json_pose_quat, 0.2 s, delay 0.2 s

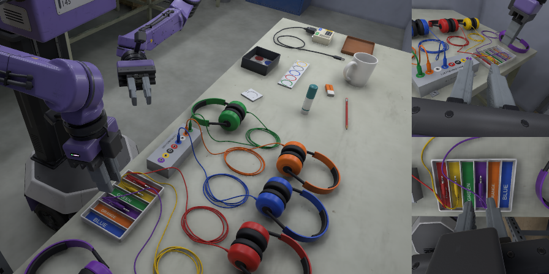R 539 -438 829, 19 2 -98, 11 -99 0, 20. L 461 -203 855, 64 -76 -14, -76 -64 0, 24. Camera 842 -762 1327, -26 71 -66, 91 41 9
{"right": {"position": [0.539, -0.438, 0.829], "rotation": [0.006, -0.994, -0.053, -0.095], "gripper": 0.020}, "left": {"position": [0.461, -0.203, 0.855], "rotation": [0.278, 0.685, -0.317, 0.594], "gripper": 0.024}}

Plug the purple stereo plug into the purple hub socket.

{"right": {"position": [0.523, -0.446, 0.785], "rotation": [0.001, -0.999, -0.051, -0.017]}, "left": {"position": [0.462, -0.203, 0.855]}}
